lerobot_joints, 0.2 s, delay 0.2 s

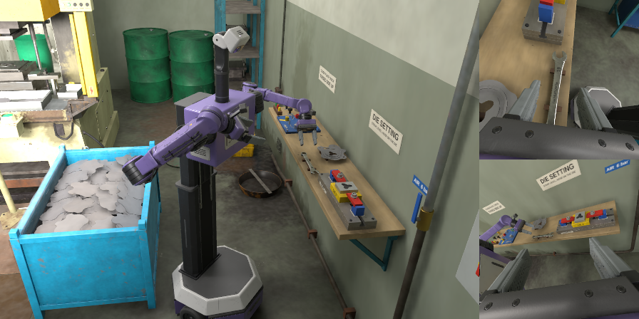R joints 137 102 84 129 118 83 -31, 357 -240 415, 36 82 -44, 80 -51 -31, 94. L joints 99 132 73 133 97 70 -80, 328 384 114, 44 -55 -71, -78 -63 0, 60. Torso joints 790. Base. Camera 1019 -1416 1018, -46 75 -47, 85 53 1
{"right_j1.pos": 136.8, "right_j2.pos": 102.5, "right_j3.pos": 84.4, "right_j4.pos": 129.1, "right_j5.pos": 117.8, "right_j6.pos": 82.6, "right_j7.pos": -30.9, "right_grip.pos": 100, "left_j1.pos": 99.2, "left_j2.pos": 131.8, "left_j3.pos": 72.7, "left_j4.pos": 132.6, "left_j5.pos": 97.0, "left_j6.pos": 70.4, "left_j7.pos": -80.1, "left_grip.pos": 64, "t1.pos": 789.7, "forward.pos": 0.0, "left.pos": 0.0, "turn_left.pos": 0.0}

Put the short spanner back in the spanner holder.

{"right_j1.pos": 136.8, "right_j2.pos": 102.4, "right_j3.pos": 84.4, "right_j4.pos": 129.1, "right_j5.pos": 117.8, "right_j6.pos": 82.6, "right_j7.pos": -30.9, "right_grip.pos": 100, "left_j1.pos": 99.2, "left_j2.pos": 132.1, "left_j3.pos": 73.3, "left_j4.pos": 132.5, "left_j5.pos": 97.1, "left_j6.pos": 71.2, "left_j7.pos": -80.4, "left_grip.pos": 64, "t1.pos": 789.7, "forward.pos": 0.0, "left.pos": 0.0, "turn_left.pos": 0.0}
